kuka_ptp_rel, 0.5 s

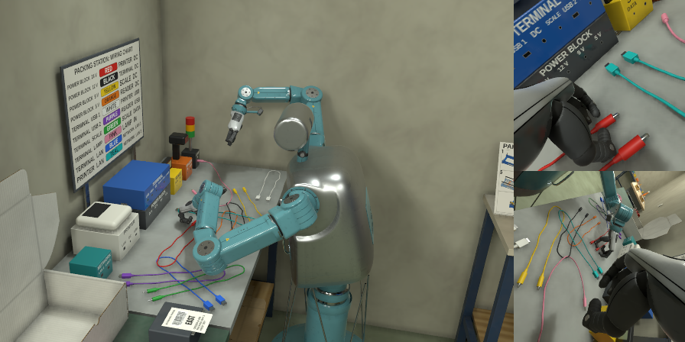R joints 10 122 14 101 -24 68 94, 482 -332 199, 26 0 -97, 0 100 0, 12, tips 17 28 106, 17 66 108, 6 44 74. L joints 77 28 -63 118 41 -87 64, 536 34 -4, -4 -17 -99, -97 24 0, 12, tips 17 -28 106, 18 -66 108, 6 -44 74. Torso joints 143. Base. Camera 3 1690 974, 16 -90 -40, -98 -19 4

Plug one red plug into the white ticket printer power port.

R: GRIP(12.2)
L: GRIP(1.4)
L: SET_thumb({thumb_x -0.2, thumb_y -1.3, thumb_z 0.1})
L: SET_index({index_x 0.7, index_y 5.7, index_z 0.2})
